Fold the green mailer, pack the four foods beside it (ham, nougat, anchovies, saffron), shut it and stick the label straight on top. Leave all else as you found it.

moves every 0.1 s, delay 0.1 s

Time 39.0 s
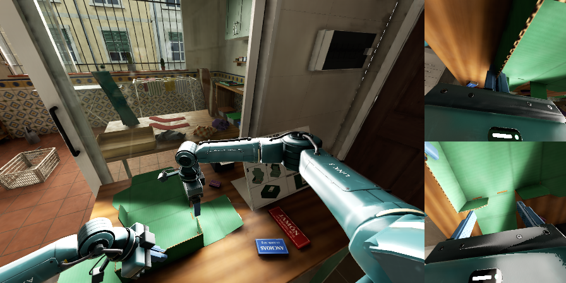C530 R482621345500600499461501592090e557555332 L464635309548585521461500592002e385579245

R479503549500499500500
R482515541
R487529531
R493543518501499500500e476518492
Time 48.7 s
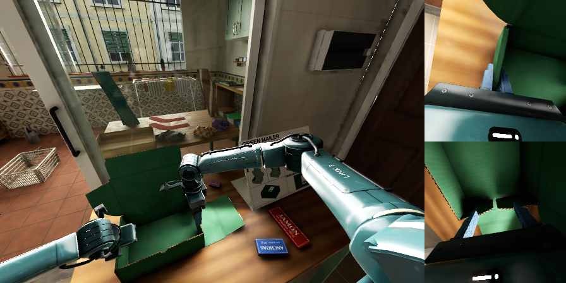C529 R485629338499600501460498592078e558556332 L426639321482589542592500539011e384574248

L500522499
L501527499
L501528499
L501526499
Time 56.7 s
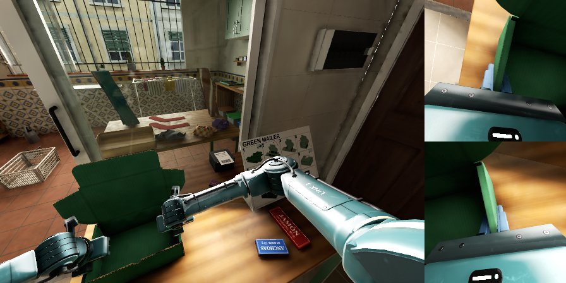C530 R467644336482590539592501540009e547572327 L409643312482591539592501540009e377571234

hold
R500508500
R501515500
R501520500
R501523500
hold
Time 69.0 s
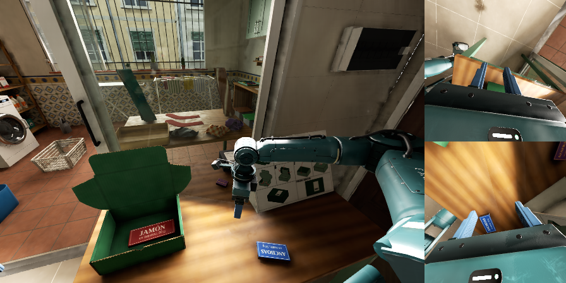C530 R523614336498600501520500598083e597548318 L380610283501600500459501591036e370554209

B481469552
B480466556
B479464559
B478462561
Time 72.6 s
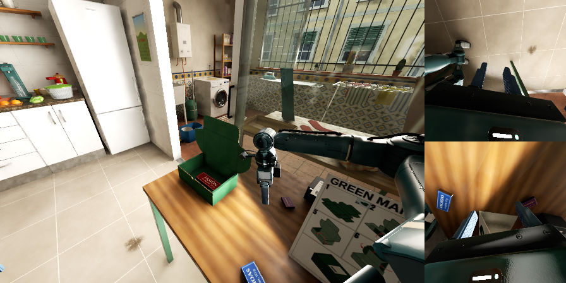C530 R555615349516597481542510590083e604548313 L380609284501600500459500591036e370554210

R568498517488512491500
R569500508490512492500
R569502499492511492500
R569503491494511493500
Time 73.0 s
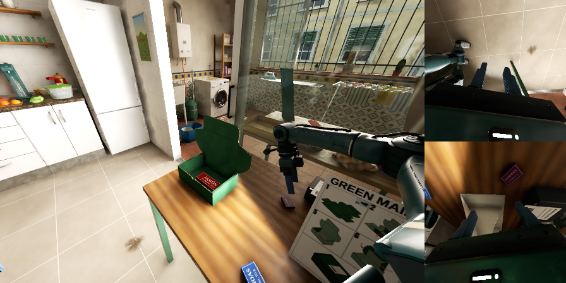C530 R583614356523590462559518579083e605548312 L380609283501600500459500591036e370554209

R568503485495511494500
R567501479496510494500e518498481
R565502475496508495500e517497481
R562511475496507496500
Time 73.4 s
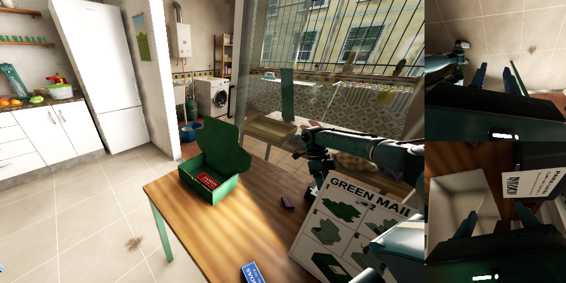C530 R612615350524584451572518566083e611549306 L380609283501600500459500591036e370554209

R560522478497506498500
R558531481500505499500
R557534483505504501500
R558528481514503502500
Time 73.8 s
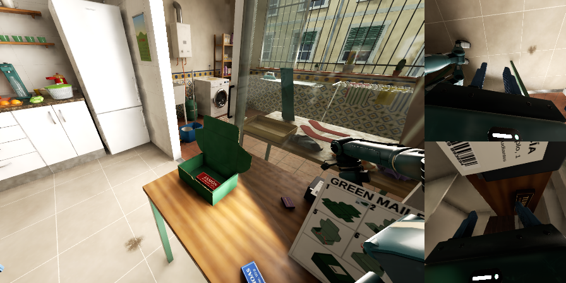C530 R638623341521581446579518558083e614551302 L380609283501600500459500591036e370554209

R559517477522502503500
R557503471529500503500
R550494471531500503500
R530493481522500502500
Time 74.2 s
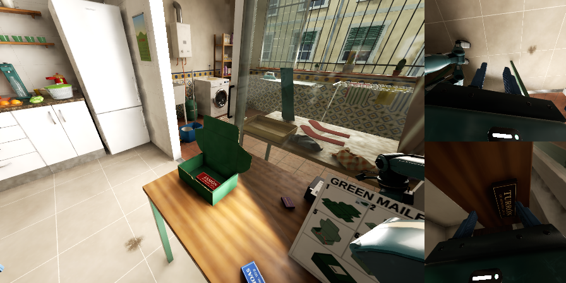C530 R663631331516594470580505559083e624549286 L380609283501600500459501591036e370554209

R510497494
hold
hold
R507516502
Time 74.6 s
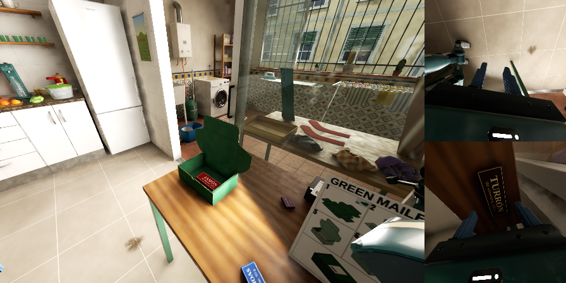C530 R671629326515598489580495559083e628545273 L380609283501600500459501591036e370554209

R513530504500501500500
R510531505
R504524502
R501522500
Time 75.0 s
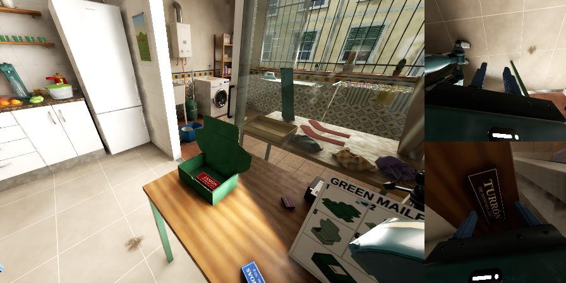C530 R674639327514598488581495558083e625549282 L380609283501600500459501591036e369554209

R501521501
R501514501
hold
hold
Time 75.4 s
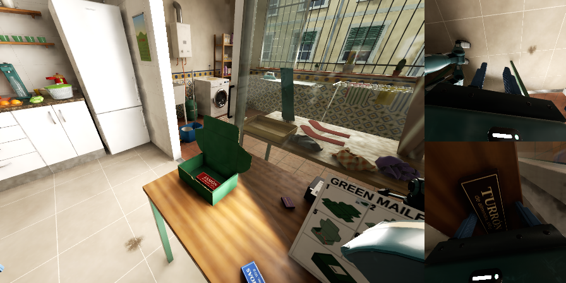C530 R675647328514598488581495558084e622553289 L380609283501600500459501591036e370554209

R500500500500500500470
hold
hold
hold
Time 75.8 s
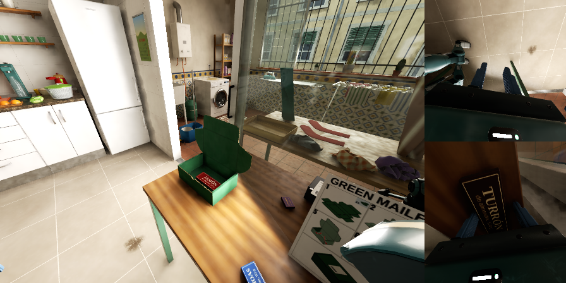C530 R675647328514598489581495558071e622553289 L380609283501600500459501591036e370554210

hold
hold
R500497500
R500481499
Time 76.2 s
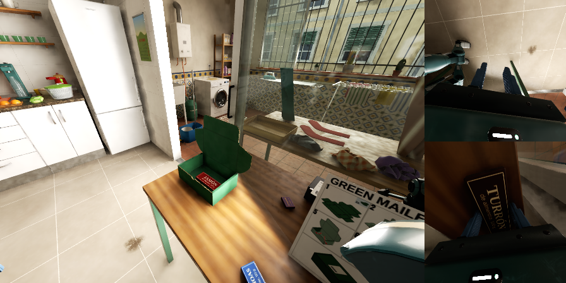C530 R675647328514598489581495558060e622553289 L380609284501600500459500591036e370554210

R499467499
R500472499
hold
hold
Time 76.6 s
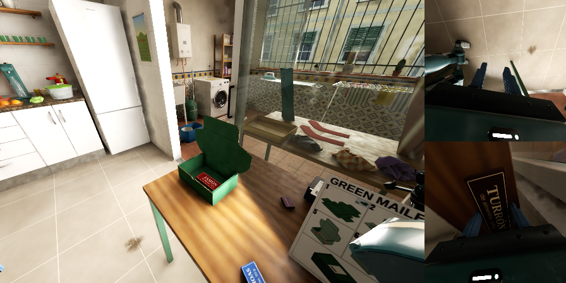C530 R675637328514598489581495558060e626548282 L380609284501600500459500591036e370554210

hold
R478485510496499503500
R457469521492499506500
R451457527493499506500
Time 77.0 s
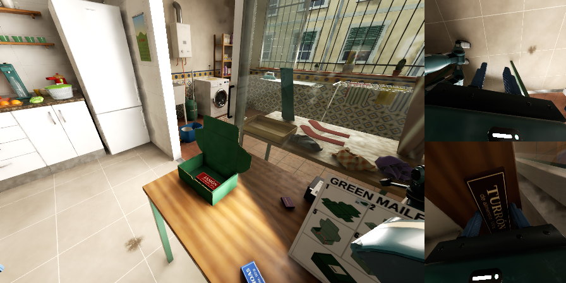C530 R668633331511598485580500559060e626548281 L380609284501600500459500591036e369554210

R455453527495499506500
R454456528498498505500
R448464530499497504500
R443477531499497502500
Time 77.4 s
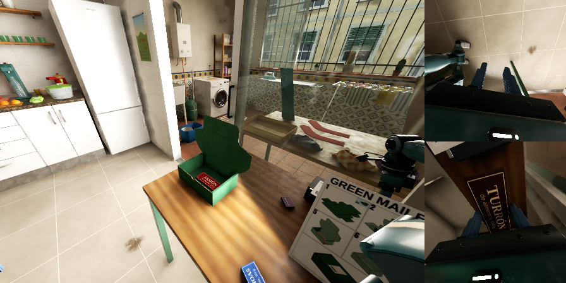C530 R649615342505598480579509561060e625547282 L380609284501600500459500591036e369554210

R440489532499496500500
R439496532499495499500
R438499531498494499500
R438499527498493499500
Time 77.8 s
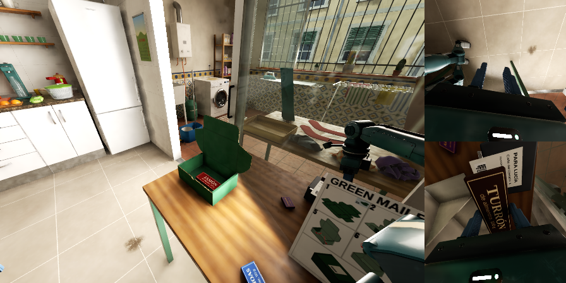C530 R623610355506597478575510566060e621547291 L380609284501600500459501591036e370554210

R437499524498492499500
R435497516499491499500e481499526
R433496508500490499500e483497521
R432496500502489500500
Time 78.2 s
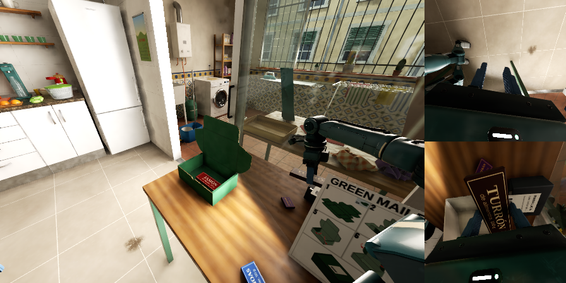C530 R596610363511597477566510574060e613549303 L380609283501600500459501591036e370554209

R433499494503488502500
R434502487504488503500
R435504481505488504500
R437505476506487505500
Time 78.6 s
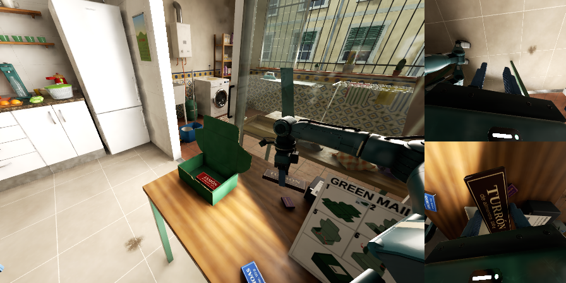C530 R567610359513598484552507585060e607549309 L380609283501600500459501591036e370554209

R439506471506487506500e494500506
R440506468506487507500
R441505467505487507500
R441505466505486508500
